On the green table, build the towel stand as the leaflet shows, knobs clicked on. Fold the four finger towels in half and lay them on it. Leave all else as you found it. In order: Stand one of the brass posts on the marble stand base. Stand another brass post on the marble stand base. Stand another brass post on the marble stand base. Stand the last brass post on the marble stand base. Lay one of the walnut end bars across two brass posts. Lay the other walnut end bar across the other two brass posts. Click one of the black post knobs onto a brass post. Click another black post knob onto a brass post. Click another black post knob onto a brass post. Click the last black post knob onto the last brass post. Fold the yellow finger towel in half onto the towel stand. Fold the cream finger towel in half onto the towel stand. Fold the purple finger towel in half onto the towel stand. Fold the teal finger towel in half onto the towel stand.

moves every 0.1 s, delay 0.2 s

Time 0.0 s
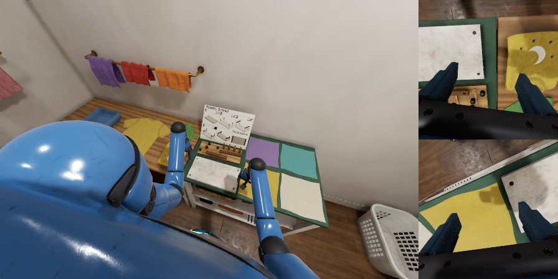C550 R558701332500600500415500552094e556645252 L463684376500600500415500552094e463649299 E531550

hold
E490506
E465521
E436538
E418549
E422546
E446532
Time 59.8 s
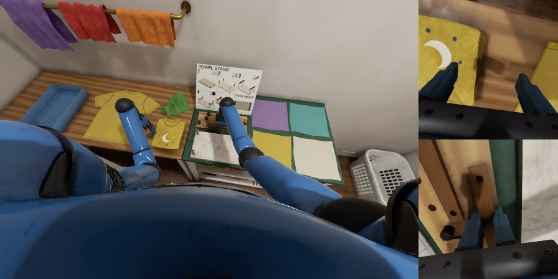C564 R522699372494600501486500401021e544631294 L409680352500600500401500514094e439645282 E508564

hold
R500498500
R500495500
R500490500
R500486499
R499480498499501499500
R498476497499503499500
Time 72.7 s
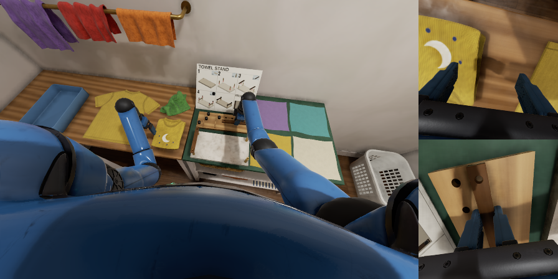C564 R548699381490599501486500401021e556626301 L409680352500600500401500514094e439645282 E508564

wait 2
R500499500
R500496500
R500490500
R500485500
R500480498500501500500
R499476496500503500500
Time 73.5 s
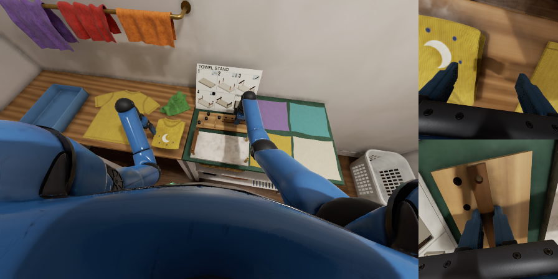C564 R548695380489599501486500401021e556627300 L409680352500600500401500514094e439644282 E508564

R499472492500507500500
R499470488499510500500
R499471486499512500500
R500475484500514500500
R502485482500516500500
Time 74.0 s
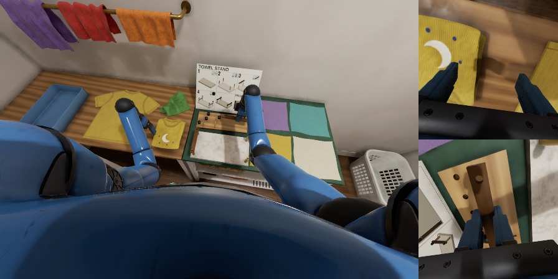C564 R548680376490599503472500404021e556631294 L409680352500600500401500514094e439645282 E508564

R503495480499517500500
R505500479499518500500
R505500479500518500500
R505500478500518500500
R505500478500518500500
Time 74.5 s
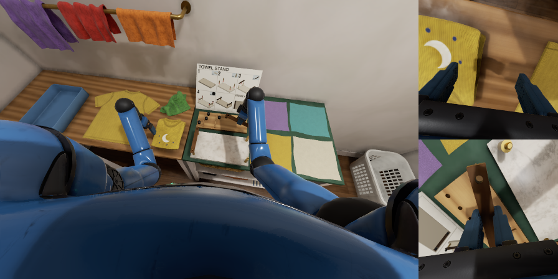C564 R550676365492599506442500419021e556638284 L409680352500600500401500514094e439645282 E508564

R505500479500518500500
R505500479499518500500
R505501479499518500500
R505501479500518500500
R505500479500517500500
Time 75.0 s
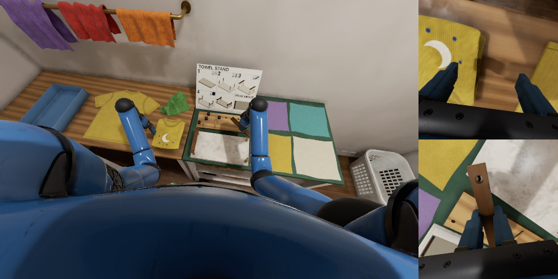C564 R552676353494599509417500444021e557644272 L409680352500600500401500514094e439644282 E508564

R505499478500517500500
R505500478500518500500
R505500479500518500500
R505500479500518500500
R505500479500518500500
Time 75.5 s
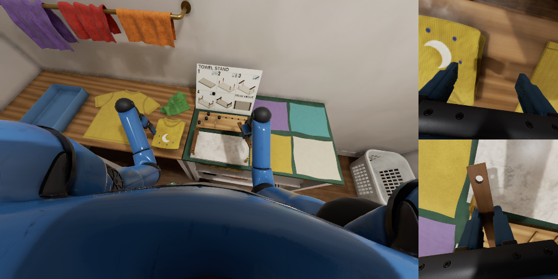C564 R555676341498599511403500476021e557647260 L409680352500600500401500514094e439645282 E508564

R505500479499517500500
R505500481499516500500
R504500483500514500500
R503501486500511500500
R503503491500508500500
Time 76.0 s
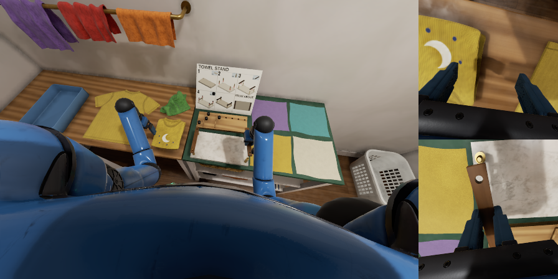C564 R558676330501599511400500508021e558649250 L409680352500600500401500514094e439645282 E508564

R502506495500505500500
R501506497
R500505499
R500503500
hold
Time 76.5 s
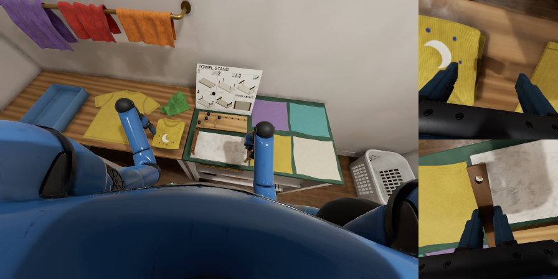C564 R559679327502599510401500516021e558649246 L409680352500600500401500514094e439645282 E508564

hold
hold
R500501500
R500503500
R500504500
R500504500
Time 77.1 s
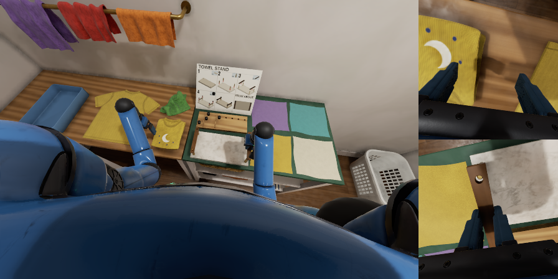C564 R559680327502599510401500516021e558649246 L409680352500600500401500514094e439645282 E508564

R500504500
R500504500
R500504500
R500505499
R500505499
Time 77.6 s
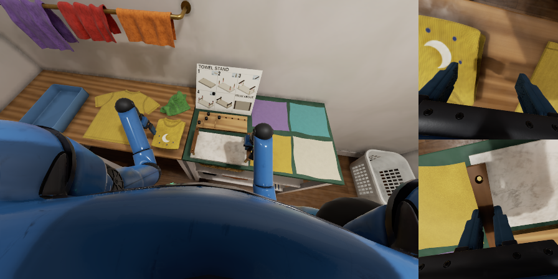C564 R559682327502599510401500516021e558649245 L409680352500600500401500514094e439645282 E508564

R500504500
R500504500
R500504500
R500505500
R500506500
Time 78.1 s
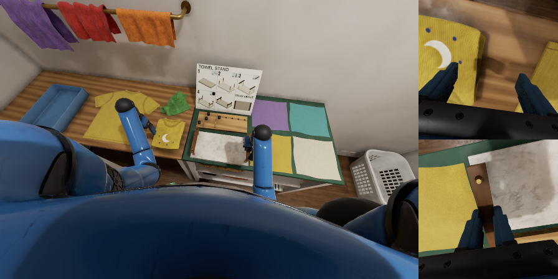C564 R559685327502599511401500516021e558649244 L409680352500600500401500514094e439645282 E508564

R500507500
hold
R500500501
R500500500
hold
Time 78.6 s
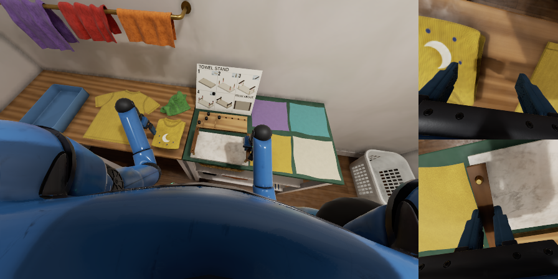C564 R559685327502599511401500516021e558649244 L409680353500600500401500514094e440645282 E508564

hold
hold
hold
R500501500500500500517
hold
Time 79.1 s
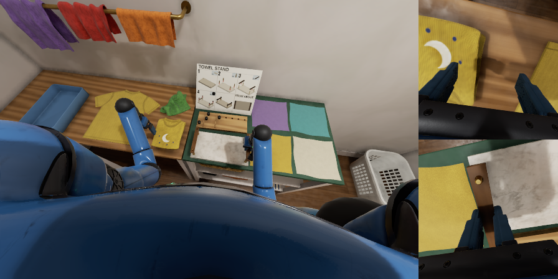C564 R559685327502599511401500516021e558649244 L409680352500600500401500514094e439645282 E508564

hold
hold
hold
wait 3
R500491500
R500483500
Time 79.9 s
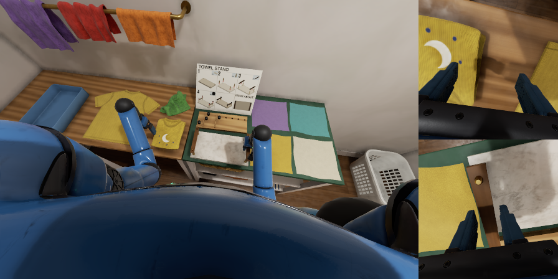C564 R559685327502599511401500516038e558649244 L409680352500600500401500514094e439645282 E508564

R500481500
R500483500
R501489500
hold
hold
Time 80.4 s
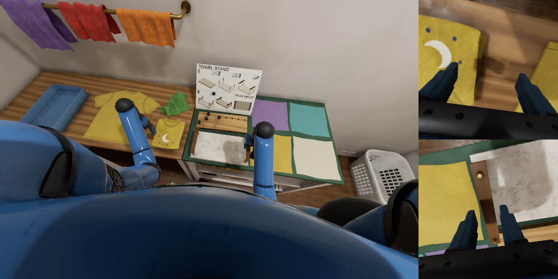C564 R559677327502599511401500516038e558649247 L409680352500600500401500514094e439645282 E508564

hold
R502500499 L504499501
R506499499 L508499503501500500492
R512499499500501500500 L515498506501501500500
R517499498501502500500 L523497509502502500483
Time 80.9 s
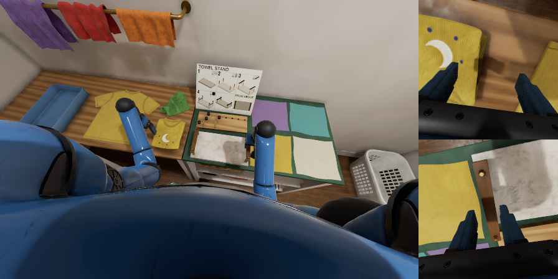C564 R560676327502599511401500516038e558649247 L411680353500600501401500514094e440645282 E508564

R523499497501503500500 L531496513503502499500
R527499497501504499500 L537496514503501499476
R530499497501504499500 L539496516503502499500
R531499497501503499500 L540496516503502499490
R531498497502504499500 L541495517503502499500
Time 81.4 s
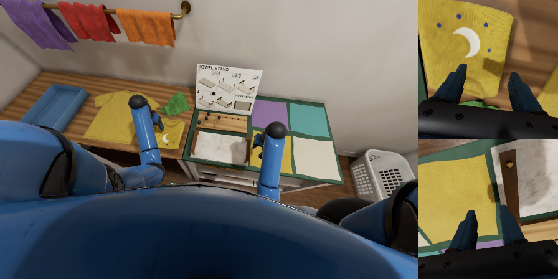C564 R573676325503599512402500522038e558649246 L428678360501600505402500518068e445645283 E508564

R530498497502504500500 L541496517503502499491
R531499497501504500500 L541496516503502499500
R532499497501504499500 L541497515503502499491
R532499496501504499500 L541499516503503499500
R534499495501503499505 L540503515503503499500
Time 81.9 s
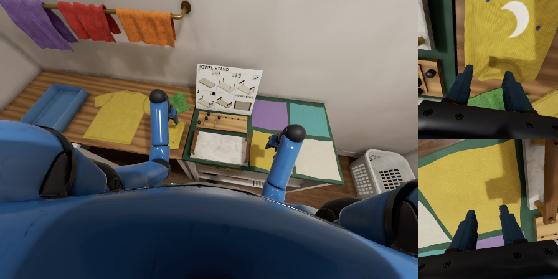C564 R591675324504599515404500529038e560649247 L451676369502599511402500521040e451643287 E508564

R537499495502503499500 L539508514502503499500
R539499495502504499509 L538511513501503500496
R540499495501504499500 L537515511500504500500
R539499495501504499505 L535516511500504499500
R533500495501504499500 L530515509500503499500
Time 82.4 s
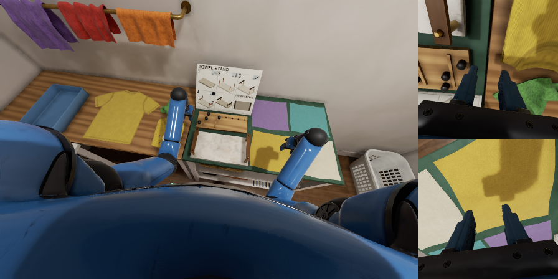C564 R612675321506598517406499535047e565648251 L473681377503599513404499527036e458641293 E508564

R526500496501503499500 L524511507501503500500
R518499497 L516508504
R510499498500501499500 L509504503500501499500
R504499499
L500500500
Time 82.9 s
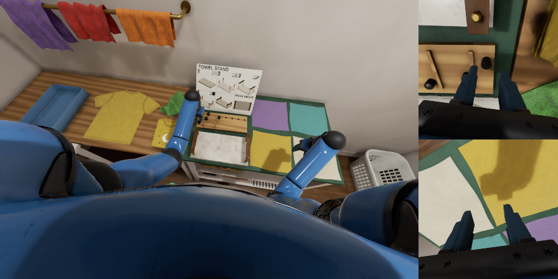C564 R625675319508598518408500540049e570647254 L485687381504599513405500532036e462639296 E508564

hold
L500500500
L500500500500500500496
R500500500 L500502500
L500505500500500500492
L500509500
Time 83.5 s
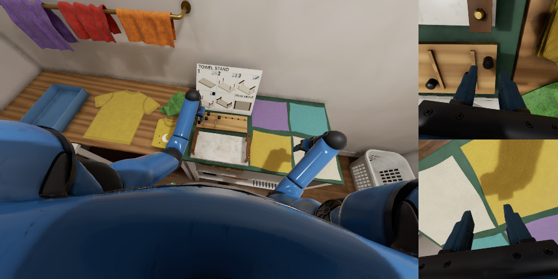C564 R625675319508598518408500540049e570647254 L485688381505599513405500532036e462639297 E508564

L500512501
L500513501501500500500
L500512500
L501512499
L500512500
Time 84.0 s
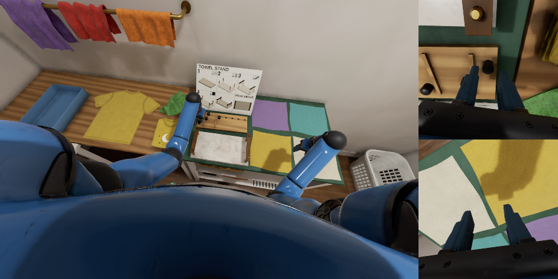C564 R625675319508598518408500540049e570647254 L485694381505599513405500532028e462639296 E508564

L500510500
L500506500
L500503500
hold
hold
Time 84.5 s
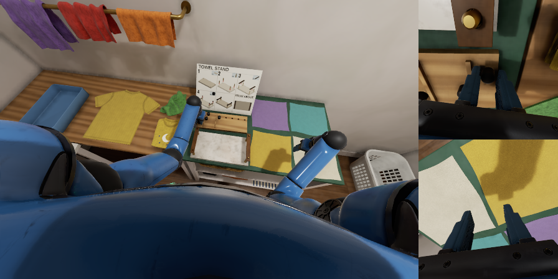C564 R625675319508598518408500540049e570647254 L486698382505599514405500532027e462639296 E508564

L500503500499500501472
hold
hold
hold
hold
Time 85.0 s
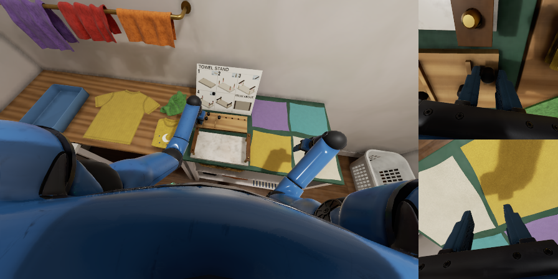C564 R625675319508598518408500540049e570647254 L486698382505599514405500532025e462639297 E508564

L500502500
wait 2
L500499500
L500494500
L500485500
L500477499
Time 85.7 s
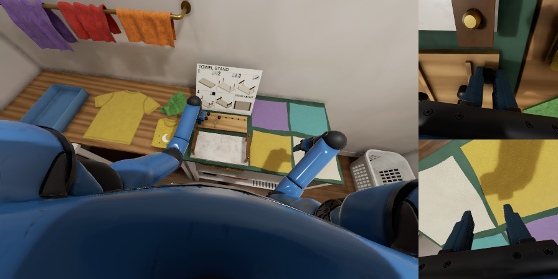C564 R625675319508598518408500540049e570647254 L486697381504599513405500532019e462639296 E508564

L500470498
L499465497
L499465494
L499469489
L498480478
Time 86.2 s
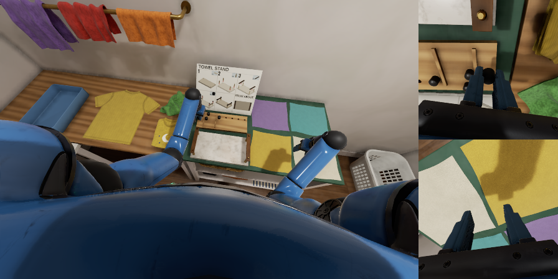C564 R625675319508598518408500540049e570647254 L485681380504599514405500532019e462639296 E508564

L497491468
L496498463
L496501461
L497501460
L497501460
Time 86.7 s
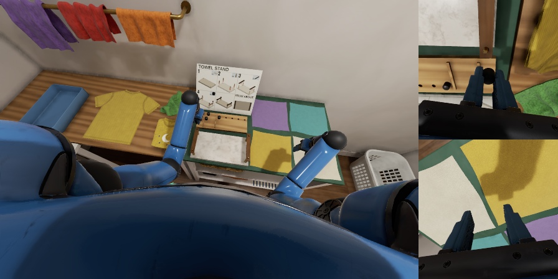C564 R625675319508598518408500540049e570647254 L484675363504599514405500532019e459645283 E508564

L497502460
L497502461
L496502462
L496503464
L496504469
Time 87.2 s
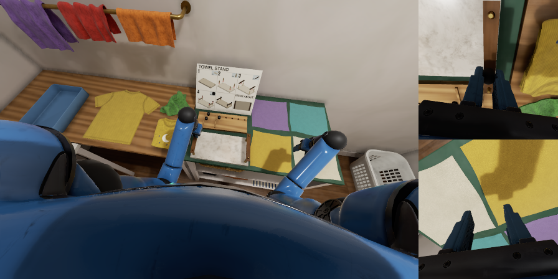C564 R625675319508598518408500540049e570647254 L482676340504599514405500532019e454649263 E508564

L496504476
L498503484
L499502491
L499501496
hold
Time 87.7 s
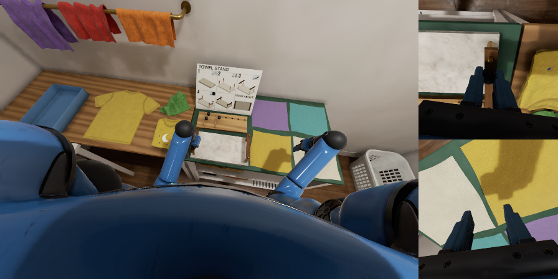C564 R625675319508598518408500540049e570647254 L480678328504599513405500532019e449649252 E508564

L500500500
hold
L500500499
L499500497
L498500494
L497500493
L497501494
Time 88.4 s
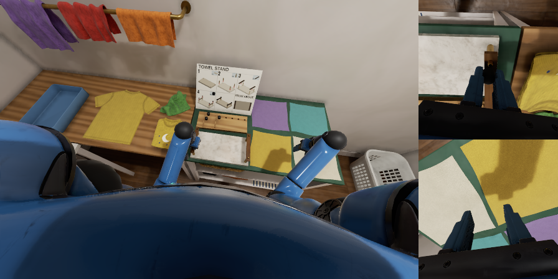C564 R625675319508598518408500540049e570647254 L480678327504599513405500532019e449649250 E508564

L498500496
hold
L500500500
hold
hold
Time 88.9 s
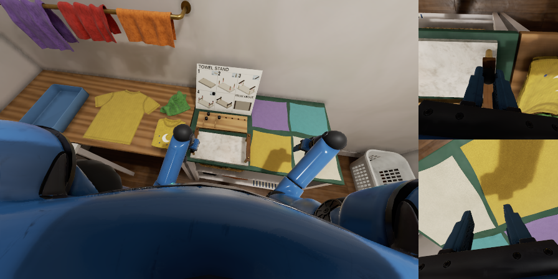C564 R625675319508598518408500540049e570647254 L479678325504599513405500532019e448649249 E508564

L500502500
L500504500
L500505500
L500506500
L500506500
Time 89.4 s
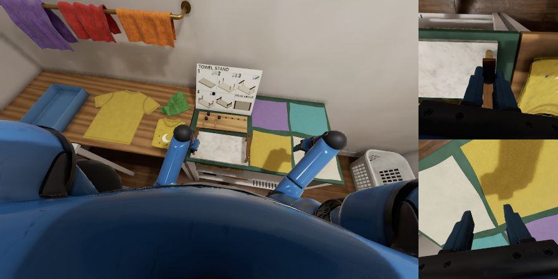C564 R625675319508598518408500540049e570647254 L479680325504599513405500532019e448649248 E508564

L500505500500500499500
L500505500
L500508500
L500500500
hold
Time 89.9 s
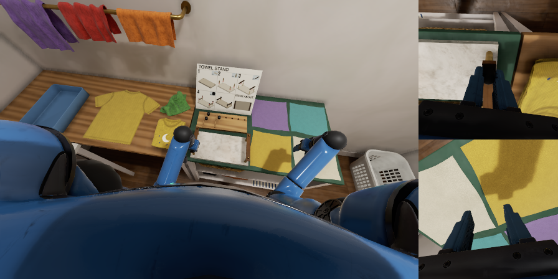C564 R625675319508598518408500540049e570647254 L479681326505599514405500532019e447649248 E508564

hold
hold
L500499500
hold
hold
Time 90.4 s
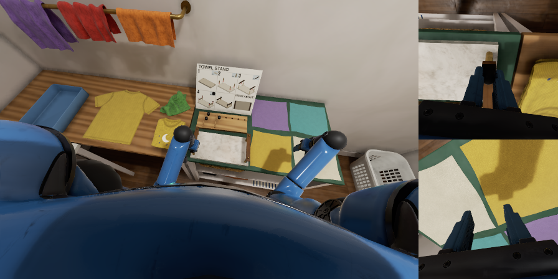C564 R625675319508598518408500540049e570647254 L479681325505599513405501532019e447649248 E508564

L500501500
L500502500
L500503500
L500505500
L500506500
L500508500
